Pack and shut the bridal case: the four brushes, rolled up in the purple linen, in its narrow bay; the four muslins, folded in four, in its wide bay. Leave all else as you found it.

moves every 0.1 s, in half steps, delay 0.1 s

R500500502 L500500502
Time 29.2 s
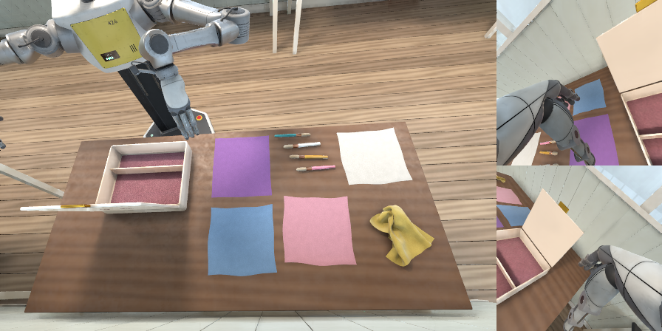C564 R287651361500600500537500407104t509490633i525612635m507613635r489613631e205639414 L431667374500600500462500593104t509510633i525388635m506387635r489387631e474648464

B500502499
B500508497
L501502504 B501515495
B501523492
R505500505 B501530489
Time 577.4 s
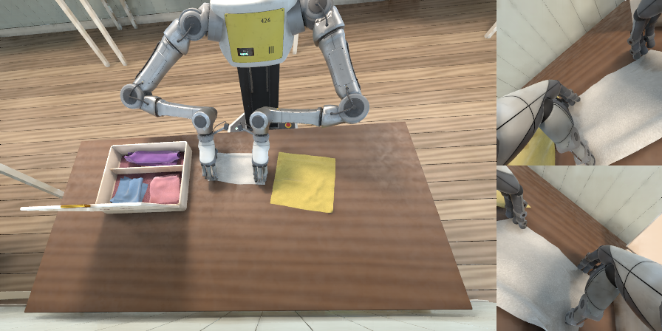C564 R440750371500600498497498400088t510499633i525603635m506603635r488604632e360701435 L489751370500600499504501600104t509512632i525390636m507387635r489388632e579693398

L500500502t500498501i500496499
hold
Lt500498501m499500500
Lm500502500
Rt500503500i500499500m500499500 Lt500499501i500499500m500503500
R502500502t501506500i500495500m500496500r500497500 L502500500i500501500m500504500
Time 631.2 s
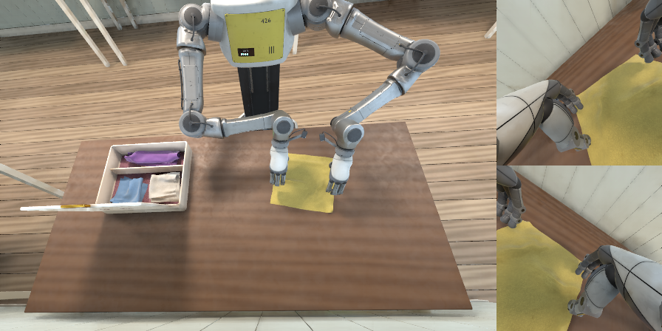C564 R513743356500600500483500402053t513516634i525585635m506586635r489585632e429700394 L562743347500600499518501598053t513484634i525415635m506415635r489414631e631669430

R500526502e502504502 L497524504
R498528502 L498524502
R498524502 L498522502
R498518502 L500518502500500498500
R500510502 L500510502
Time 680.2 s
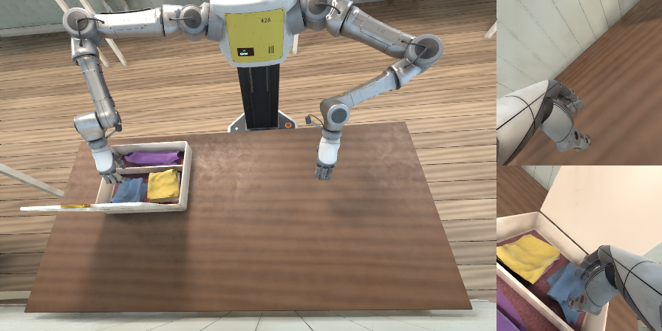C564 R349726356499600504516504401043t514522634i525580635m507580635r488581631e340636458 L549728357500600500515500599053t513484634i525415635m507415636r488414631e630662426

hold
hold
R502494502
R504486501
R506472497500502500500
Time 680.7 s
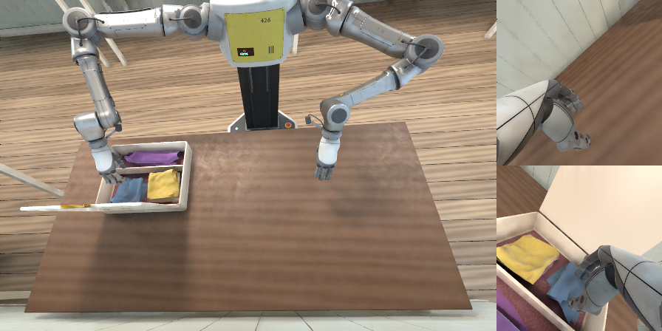C564 R349725356499600504516504401043t514522634i525580635m507580635r488581631e340636458 L549728357500600500515500599053t513484634i525415635m507415636r488414631e630662426

R511460495i500499500r500499500
R515446494498502500500
R517436492500504500500t500501500m500499500
R518430490500504500500
R518428490500504500500i500499500r500499500
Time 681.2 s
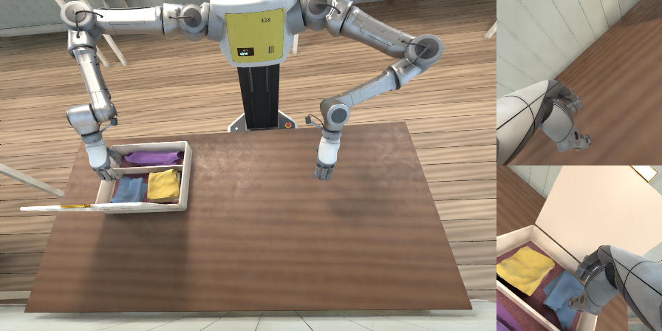C564 R352711354499600503513504401042t514522634i525579635m507580635r488580631e340632460 L549728357500600500515500599053t513484634i525415635m507415636r488414631e630662426

R518426488t500501500m500499500
R518428488500504500500
R518430486t500501500
R519430482500502500500i500499500m500499500r500499500
R517432476500504500500
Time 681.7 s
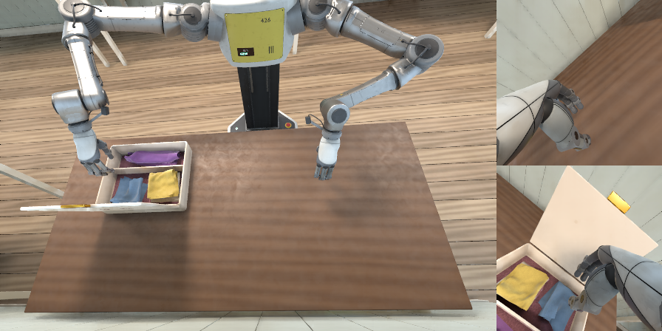C564 R357689349499600503509503400039t514523634i525578635m507578635r488579631e341628460 L549728357500600500515500599053t513484634i525415635m507415636r488414631e630662426

R516434474t500501500e508492471
R516434470500502500500
R517434468500504500500
R516434470
R516434470502502500500t500501500i500499500m500499500r500499500
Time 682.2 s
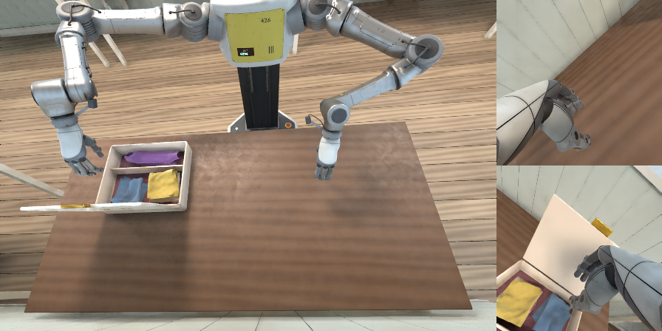C564 R362671341500600504506504400038t514524634i525577635m507578635r488578631e344627451 L549728357500600500515500599053t513484634i525415635m507415636r488414631e630662426

R517434468502504500500
R517436468
R515438466500504502500
R516442460
R513452449
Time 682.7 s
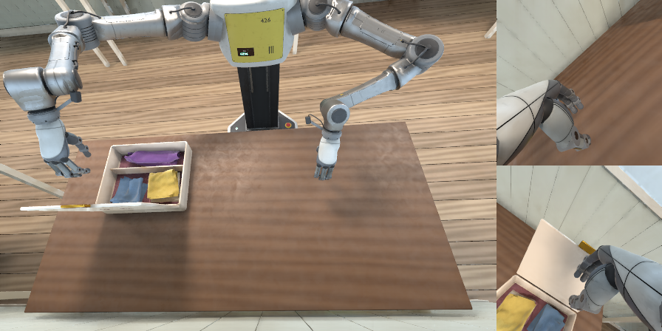C564 R366653331500600505503505400036t514525634i525576635m507577635r488577631e349626437 L549728357500600500515500599053t513484634i525415635m507415636r488414631e630662426

R511464439500502500500e540492429
R507480432e547492426
R504490430500500502500
R502498430
R504498430500500502500
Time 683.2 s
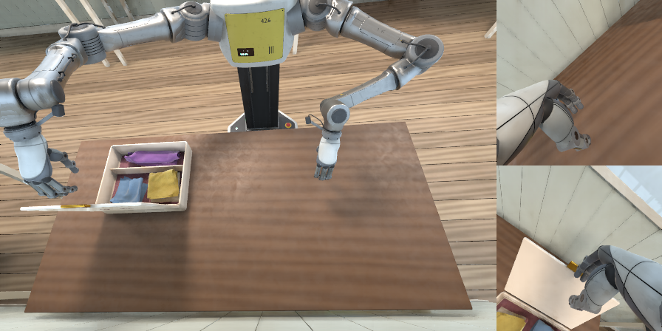C564 R367647312501600506503506400036t514525634i525576635m507577635r488577631e362625417 L549728357500600500515500599053t513484634i525415635m507415636r488414631e630662426

R502500440
R502500454
R500500472
R498500484
hold
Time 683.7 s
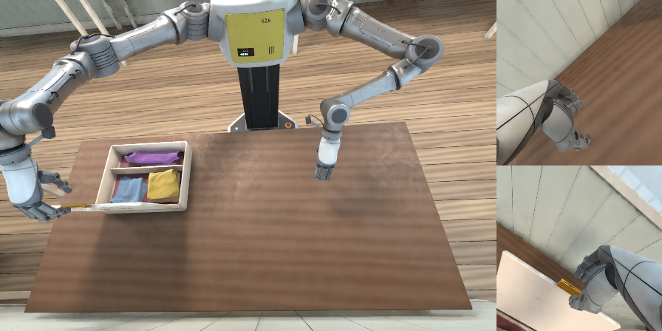C564 R368647300500600507503507400036t514525634i525576635m507577635r488577631e376624404 L550728357500600500515500599053t513484634i525415635m507415636r488414631e630662426

hold
hold
hold
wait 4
R499504504t500503499r500499500
R499510504t501507499i500497500m500498500r500498500
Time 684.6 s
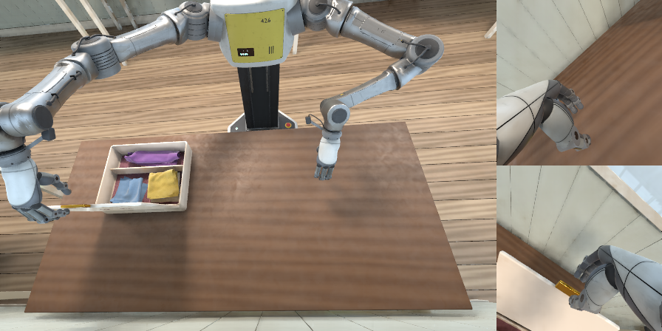C564 R367647300500600506502506400036t514525634i525576635m507577635r488577631e375624404 L550728357500600500515500599053t513484634i525415635m507415636r488414631e630662427

R499516504502500500500t500502500i500498500
R499520504t500503500i500498500m500499500r500497500
R501522504t500498500m500499500r500499500
R501522504t500502500i500497500m500496500r500497500
R499522506t500504500m500499500
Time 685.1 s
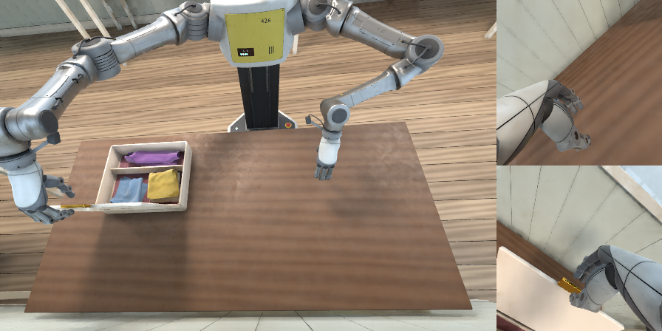C564 R367652300499600507502507400030t515529634i525574635m507575635r488574631e373627405 L550728357500600500515500599053t513484634i525415635m507415636r488414631e630662427

R499522504t500499500i500499500r500499500
R499516504t500499500m500500501r500498500
R501510504t500504499i500497499m500497499r500499500
R501506504500502500500t500500501i500499500m500499500
Rt500501500m500499500
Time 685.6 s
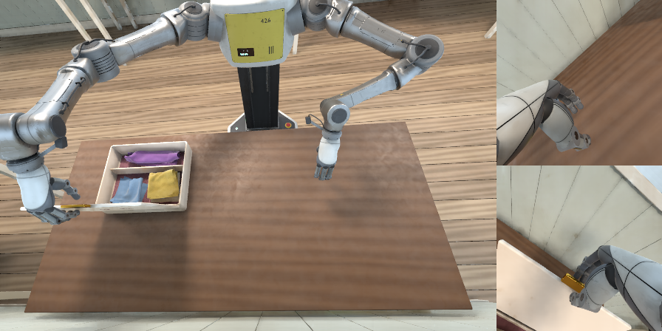C564 R367656301499600507502507400024t515531633i525571635m506572635r488571631e371629406 L550728357500600500515500599053t513484634i525415635m507415636r488414631e630662427

Rt500507498i499496499m500497499
Rt500501500i500501500m500499500
Rt500505499i500498500m500499500r500496500
Rt499498501i501500501m500499501r500497500
Rt500502501i500497501m500496501r500496500
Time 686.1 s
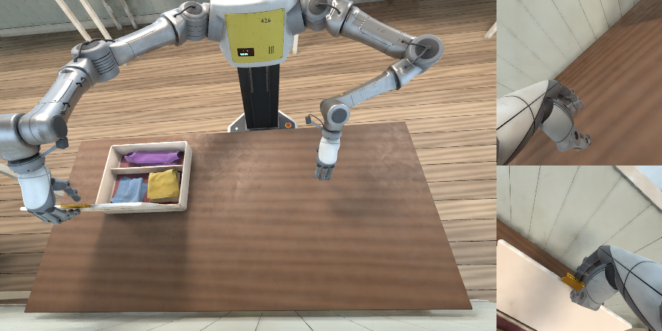C564 R367657301500600507501507400019t516535633i525570635m507570635r488570631e371629406 L550728357500600500515500599053t513484634i525415635m507415636r488414631e630662427

Ri500496500m500495500r500496500
Rt500503501i500495500m500494500r500496500
Rt501504500i500494500m500494500r500495500
Rt501505500i500495500m500494500r500501500
Rt501505500i500495500m500494500
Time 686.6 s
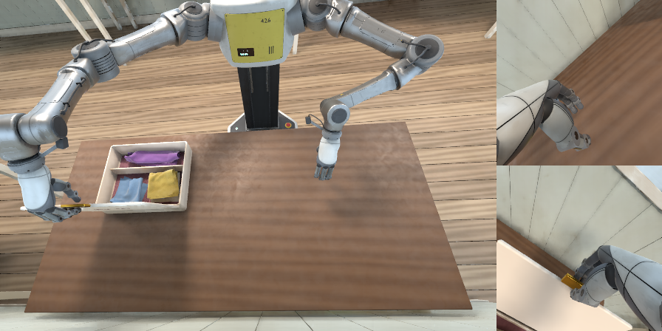C564 R367657301500600507502507400009t516538635i525563636m507563636r488564631e371629406 L550728357500600500515500599053t513484634i525415635m507415636r488414631e630662427

Rt501505500i500494500m500499499
R500500502t500503499i500498499m500498499r501500500
Rt501510496i499495497m500496497r500499500
Rt502516493i498492496m500494497r500498499
Rt502518493i498491496r500498499
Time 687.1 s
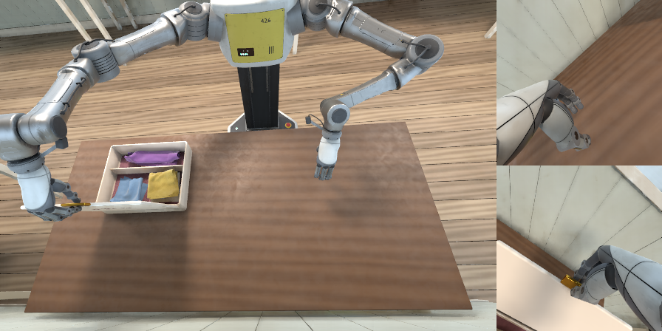C564 R367657301500600507502507400004t517540634i525560635m507561635r489566631e371629406 L550728357500600500515500599053t513484634i525415635m507415636r488414631e630662427

Rt501516494m499494498
Rt501516495
Rt501516495
Rt501516494
Rt501516494m500494497
Rt501516494
Rt501515494
R501498504t501515494
Rt501515494
Rt501516494
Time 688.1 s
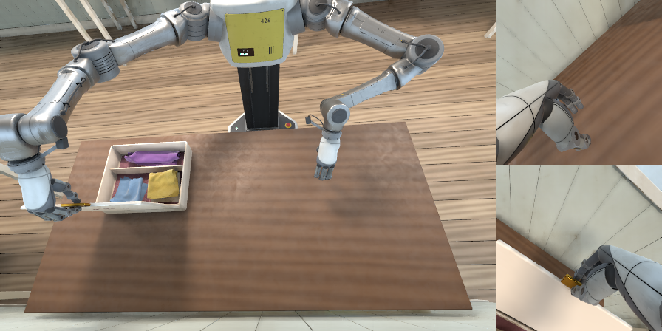C564 R367657301500600507502507400004t517541634i525560635m507561635r489564630e371629406 L549728357500600500515500599053t513484634i525415635m507415636r488414631e630662427

Rt501516495
Rt501516495
R501496504t501516494
R501496510496498497500t501516494
R499494518494498499500t501516494e474496525
R500492528494500499500t501515494
R499490536492500499500t501515494
R498490544488500498500t501515494
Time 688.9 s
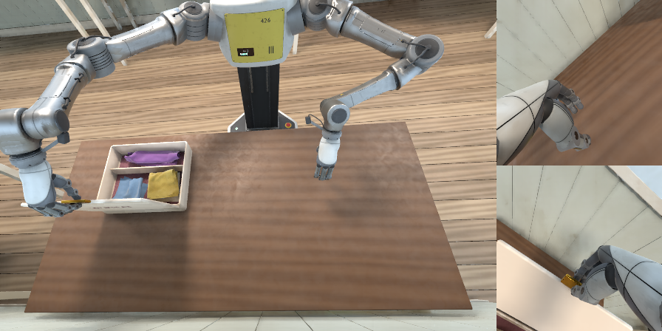C564 R367656305500600503502503400004t517541634i525560635m507561636r489564630e363629414 L549728357500600500515500599053t513484634i525415635m507415636r488414631e630662427

R499490550488500498500t501515495
R498490554488500498500t501515495
R498492554488500498500t501515494
R498492554488500498500t501516494
R498494554488500498500t500516494
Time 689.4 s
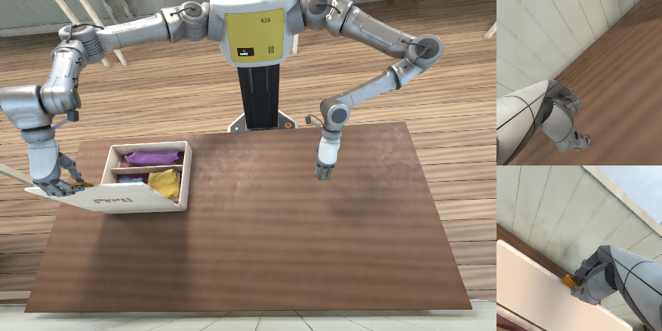C564 R367654316500600493502493400004t517541634i525560635m507561635r489564630e352629429 L549728357500600500515500599053t513484634i525415635m507415636r488414631e630662427

R498496554488500498500t500516494
R498498554488500498500t500516494
R498498554488500498500t500516494
R498500554488500498500t500516494
R498502554486500498500t500516494
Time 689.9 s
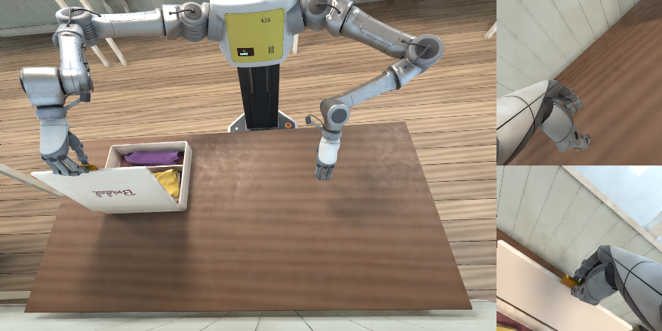C564 R367654329500598481502481402004t517541634i525560635m507561635r489564630e344627449 L549728357500600500515500599053t513484634i525415635m507415636r488414631e630662427

R498504554486500500500t500516494
R498506554488500500500t500516494
R498508554488500498500t500516494
R497508554488500498500t500516494
R497510552488500498500t500516494
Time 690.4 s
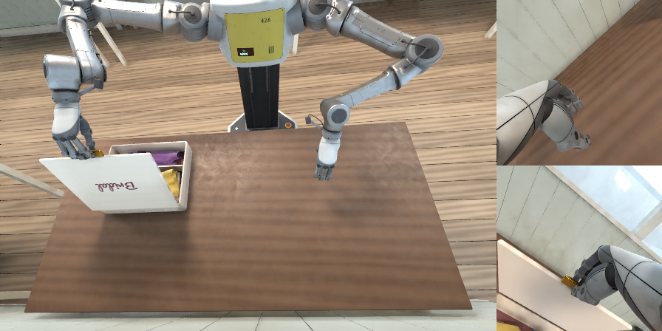C564 R366657344501595467502467405004t517541634i525560635m507561635r489564630e342621472 L549728356500600500515500599053t513484634i525415635m507415636r488414631e630662427

R497514552488500498500t500515494
R497516552486500500500t500515494
R497516550486500500500t500515494e509488554
R497518550488498498500t500515494
R497520548488498498500t500515494
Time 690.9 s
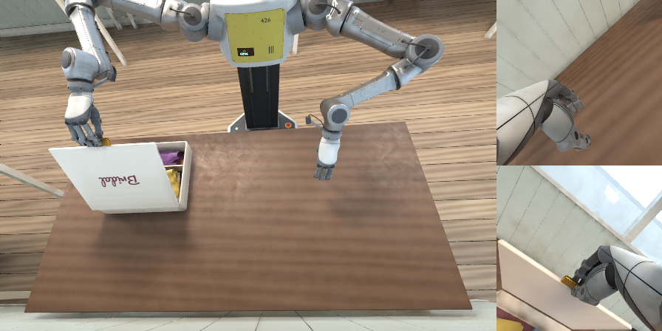C564 R366661356501590456502456410004t517541634i525560635m507561636r489564630e344616488 L550728357500600500515500599053t513484634i525415635m507415636r488414631e630662426

R498520544490500499500t500515494
R499518538492500499500t500515495
R500514528494500499500t500515495
R499508520496500499500t500515495
R500504512t500516494
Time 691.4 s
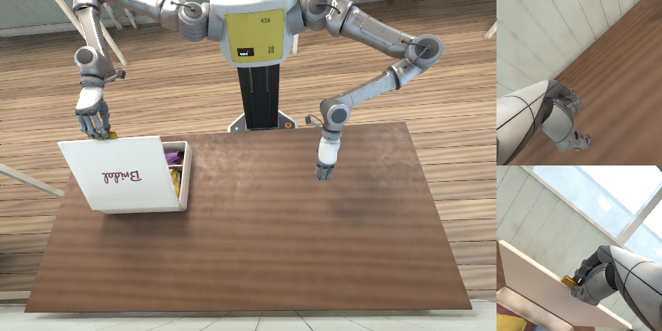C564 R366666365501586449502449414004t517541634i525560635m507561636r489564630e344621497 L549728357500600500515500599053t513484634i525415635m507415636r488414631e630662426

Rt500516494
Rt500516494
Rt500516494
Rt500516494
R501500506t500516494
R501504508498500502500t499516494
R500506512495502503500t499516494
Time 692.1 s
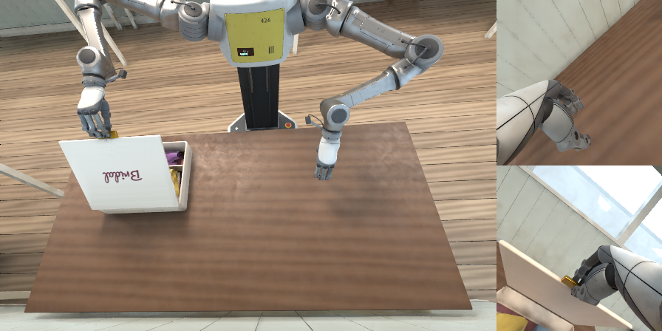C564 R366667366501586448502448414004t517541634i525560635m507561636r489564630e344622498 L549728356500600500515500599053t513484634i525415635m507415636r488414631e630662426

R502508516495502503500t499515494
R501512518495502503500t499515494
R501514522495502505500t499516494i499492497
R503518525493504505500t499516494
R502518527491504505500t499516494
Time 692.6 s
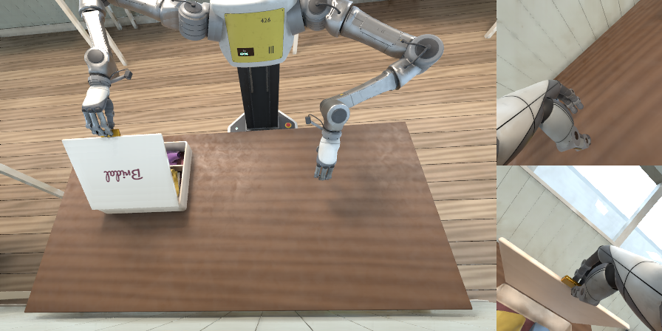C564 R366670370496583444502444417004t517541634i525560635m507561635r489564630e344627502 L549728357500600500515500599053t513484634i525415635m507415636r488414631e630662426

R502520527493504505500t499516494
R503520525493504505500t499516494
R503520525493504505500t499516494
R503522525493504507500t499516494e504512513
R503522525493504505500t499516494e504502513
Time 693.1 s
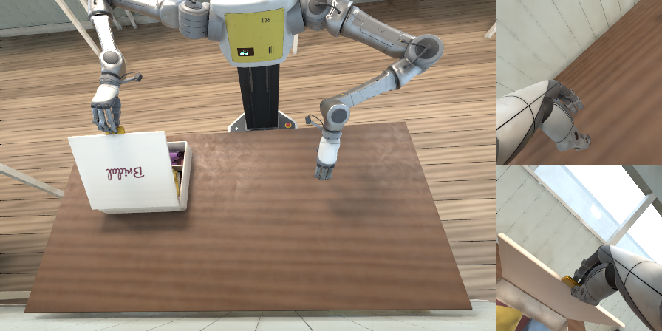C564 R366675376490578438501438422004t517541634i525560635m507561635r489564630e344633508 L549728357500600500515500599053t513484634i525415635m507415636r488414631e630662426

R501522522493504505500t499516494e505500507
R501522522494502503500t499516494e505500507
R501524522494500501500t499516494e505502507
R501524522494500501500t499516494e503500510
R501524520494500499500t499516494e503500508
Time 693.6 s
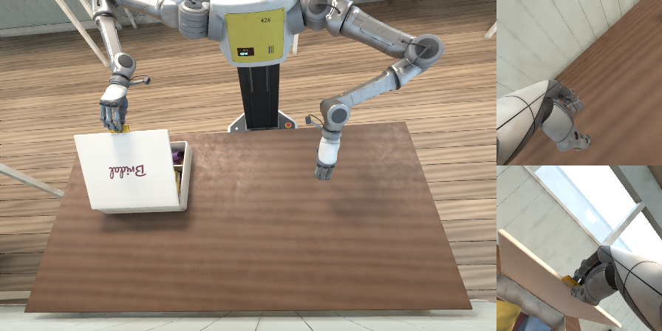C564 R366681382486573433502432427004t517540634i525560635m507560635r489564630e345634512 L549728357500600500515500599053t513484634i525415635m507415636r488414631e629662426

R499524520494500499500t499516494e503496505
R499526520494500499500t499516495i498493498e502494500
R499526518494500501500t499516495e499488492
R499526518494500501500t499517495e498482486
R499526518494500499500t499517494e497478481
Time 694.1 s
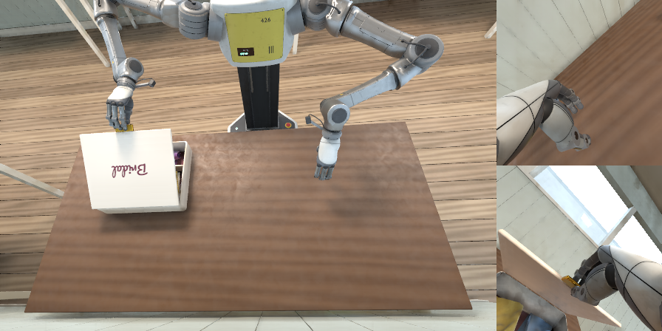C564 R366687387486568428502427432004t517540634i525560635m507560635r489564630e346631511 L549728357500600500515500599053t513484634i525415635m507415636r488414631e630662426

R499526518494500499500t499517494e497482475
R500528516494500499500t499517494e495482467
R500528516494500501500t499517494i499492497e493484461
R500528516494500501500t499517494e490480454
R500528514494500501500t499517494e491488450
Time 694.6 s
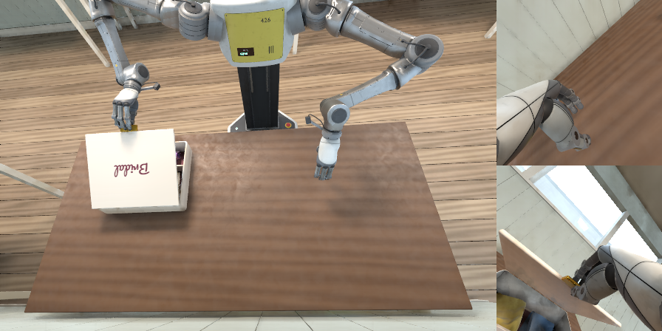C564 R366694391486562423502422437004t517540634i525560635m507560635r489564630e344626503 L549728357500600500515500599053t513484634i525415635m507415636r488414631e629662426

R500528512494500499500t499517493e489490446
R500530514494502499500t499517494e490498442
R500530512494502501500t499517493e488500438
R500530512494500501500t499517493e490504438
R498528512494500501500t499517493e493510436
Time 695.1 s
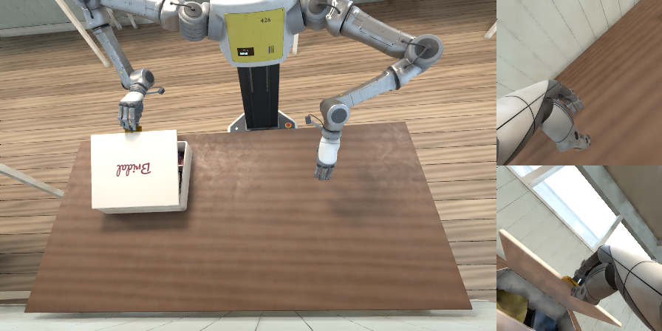C564 R365701395487557419501418443004t517540634i525560635m507560635r489564630e341625488 L549728357500600500515500599053t513484634i525415635m507415636r488414631e629662426

R499530510494502501500t499518493i499493497
R501530510494502501500t499518494
R501530510494502501500t499518494i499494498m500496499
R499530508494502501500t499518494
R499530508494502501500t499518493e496538455
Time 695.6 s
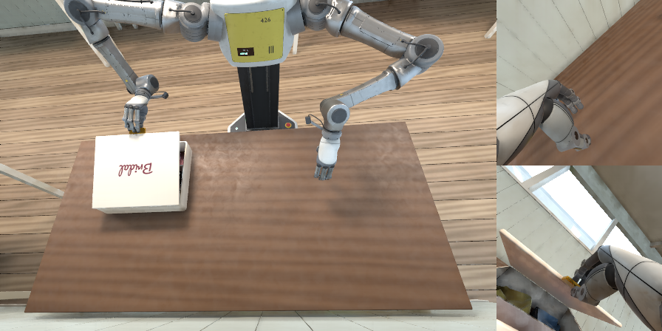C564 R365709397487551415501415448004t517540634i525560635m507560635r489564630e339631473 L549728357500600500515500599053t513484634i525415635m507415636r488414631e629662426

R499532508494502499500t499518494e495538465
R499534508494500499500t499518494e496542469
R499532506494500501500t499518494e498544473
R499532504494502501500t499518493e497544479
R499530504494502501500t499518493e499544482
